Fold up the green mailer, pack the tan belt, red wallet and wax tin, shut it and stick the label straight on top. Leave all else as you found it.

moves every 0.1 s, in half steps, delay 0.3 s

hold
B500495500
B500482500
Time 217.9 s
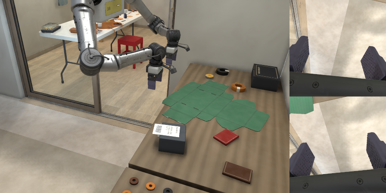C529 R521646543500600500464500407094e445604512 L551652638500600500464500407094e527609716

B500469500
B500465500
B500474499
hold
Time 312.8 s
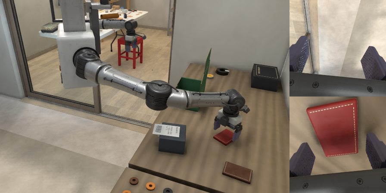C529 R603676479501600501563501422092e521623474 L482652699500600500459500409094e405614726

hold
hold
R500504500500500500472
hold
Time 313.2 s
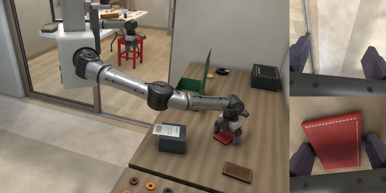C529 R604682480501600500563500422092e523626478 L482652698500600500459500409094e405614726

hold
hold
hold
hold
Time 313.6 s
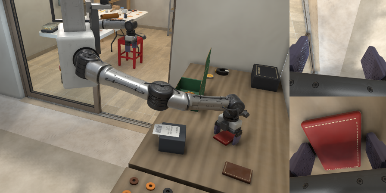C529 R604682480500600500563500422092e523626479 L482652699500600500459500409094e405614726

hold
hold
hold
hold
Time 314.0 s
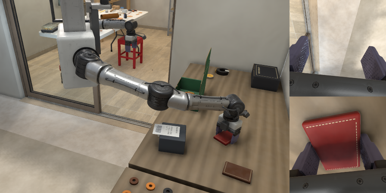C529 R605682480500600500563500422071e523626479 L482652699500600500459500409094e405614726

R495458502
R489414507
R471394516e475452443
R452410530e460456431
R426432543e453472427
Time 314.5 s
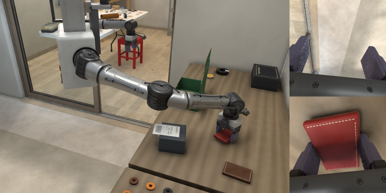C529 R604677481501600500563500422069e523625477 L482652699500600500459500409094e405614726

R412454553e452486435
R405464556
R406470559
R404474558
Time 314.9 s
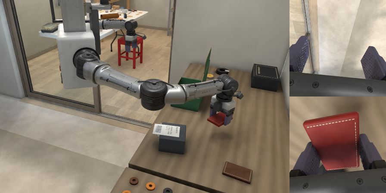C529 R592660487501600500562499422069e515617464 L482652698500600500459500409094e405614726

R405474561
R408476564501498503500
R418476573
R440484589
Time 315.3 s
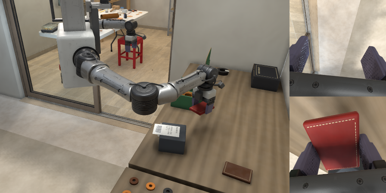C529 R573653499502600500562499422069e506616453 L482652699500600500459500409094e405614726

R465494602e538496536
R496504611
R520508610
R535514609500498500500
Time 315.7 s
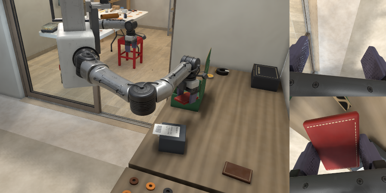C529 R558649515501600500563500422069e505615452 L482652698500600500459500409094e405614726

R538516606
R538516606
R537516603
R536514593e538502587
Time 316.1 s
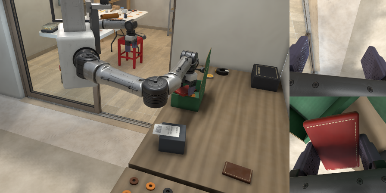C529 R562651538500600500564500423069e517616466 L482652699500600500459500409094e405614726

R530512580e529496575
R524510561
R516508541
R509502522
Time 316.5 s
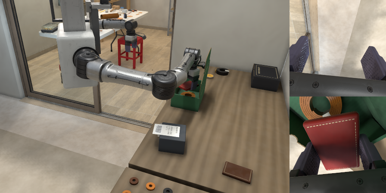C529 R569654559500600500564500423069e527617486 L482652699500600500459500409094e405614726

hold
hold
hold
hold
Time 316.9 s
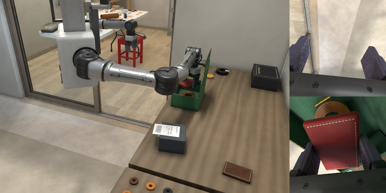C529 R572656567501600500564500423069e530617496 L482652699500600500459500409094e405614726

R500528500
R500558500
R498576499
R500570500
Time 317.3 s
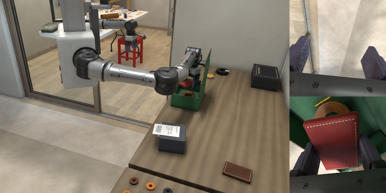C529 R572656567501600500564500423069e530617496 L482652699500600500459500409094e405614726

R500560500
R500546500500498500513
R500526500
hold
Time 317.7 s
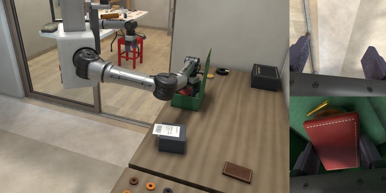C529 R572671566500600500564500423069e530624496 L482652699500600500459500409094e405614726

hold
hold
hold
hold
